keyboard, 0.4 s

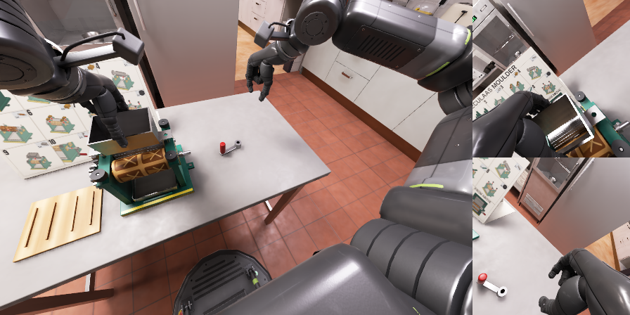R 75 252 429, 0 100 -1, -55 1 84, 21, tips 15 22 124, 15 72 125, 6 44 74, -10 40 66, -21 39 59. L -231 246 259, 0 100 0, 38 0 -93, 81, tips 14 1 125, 21 -97 126, 4 -94 125, -13 -95 121, -27 -91 109. Base. Camera 1265, 5 80 60, 100 -6 0

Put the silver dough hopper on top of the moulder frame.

R> d1 x1 L> d1 f3 q1 x15
